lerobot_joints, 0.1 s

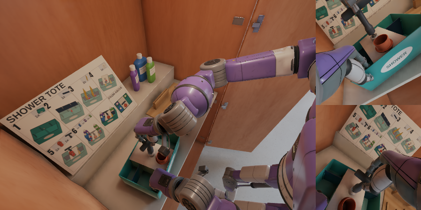R joints 85 -3 -80 94 27 -99 82, 454 155 208, 4 -1 -100, 100 5 4, 14, tips 15 30 124, 21 60 125, 4 58 124, -13 56 121. L joints -2 22 0 134 11 -70 15, 357 224 78, 7 0 -100, -100 1 -7, 0, tips 15 -40 124, 21 -54 125, 4 -53 125, -13 -50 122. Torso joints 483. Base. Camera 257 346 697, 39 -55 -74, -86 -51 -7
{"right_j1.pos": 85.3, "right_j2.pos": -3.0, "right_j3.pos": -80.4, "right_j4.pos": 94.2, "right_j5.pos": 26.8, "right_j6.pos": -99.4, "right_j7.pos": 81.8, "right_grip.pos": 15, "right_thumb_x.pos": 15.2, "right_thumb_y.pos": 30.3, "right_thumb_z.pos": 124.1, "right_index_x.pos": 20.9, "right_index_y.pos": 60.3, "right_index_z.pos": 124.9, "right_middle_x.pos": 4.4, "right_middle_y.pos": 58.4, "right_middle_z.pos": 123.9, "right_ring_x.pos": -12.8, "right_ring_y.pos": 56.0, "right_ring_z.pos": 121.3, "left_j1.pos": -1.9, "left_j2.pos": 21.6, "left_j3.pos": -0.2, "left_j4.pos": 134.0, "left_j5.pos": 10.7, "left_j6.pos": -70.4, "left_j7.pos": 15.4, "left_grip.pos": 0, "left_thumb_x.pos": 15.2, "left_thumb_y.pos": -40.2, "left_thumb_z.pos": 124.4, "left_index_x.pos": 21.0, "left_index_y.pos": -54.3, "left_index_z.pos": 125.0, "left_middle_x.pos": 3.5, "left_middle_y.pos": -52.5, "left_middle_z.pos": 125.0, "left_ring_x.pos": -12.8, "left_ring_y.pos": -50.1, "left_ring_z.pos": 121.9, "t1.pos": 483.1, "forward.pos": 0.0, "left.pos": 0.0, "turn_left.pos": 0.0}

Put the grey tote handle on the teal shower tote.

{"right_j1.pos": 85.3, "right_j2.pos": -2.8, "right_j3.pos": -81.2, "right_j4.pos": 93.8, "right_j5.pos": 27.1, "right_j6.pos": -98.8, "right_j7.pos": 82.1, "right_grip.pos": 0, "right_thumb_x.pos": 14.2, "right_thumb_y.pos": 48.8, "right_thumb_z.pos": 117.9, "right_index_x.pos": 20.9, "right_index_y.pos": 51.4, "right_index_z.pos": 122.0, "right_middle_x.pos": 4.0, "right_middle_y.pos": 53.8, "right_middle_z.pos": 122.7, "right_ring_x.pos": -11.9, "right_ring_y.pos": 53.1, "right_ring_z.pos": 120.8, "left_j1.pos": -1.7, "left_j2.pos": 21.5, "left_j3.pos": -0.1, "left_j4.pos": 134.1, "left_j5.pos": 10.7, "left_j6.pos": -70.6, "left_j7.pos": 15.5, "left_grip.pos": 0, "left_thumb_x.pos": 16.2, "left_thumb_y.pos": -54.5, "left_thumb_z.pos": 119.0, "left_index_x.pos": 20.0, "left_index_y.pos": -46.3, "left_index_z.pos": 121.9, "left_middle_x.pos": 4.1, "left_middle_y.pos": -49.6, "left_middle_z.pos": 123.1, "left_ring_x.pos": -12.2, "left_ring_y.pos": -46.5, "left_ring_z.pos": 120.1, "t1.pos": 482.5, "forward.pos": -0.1, "left.pos": -0.2, "turn_left.pos": 0.0}
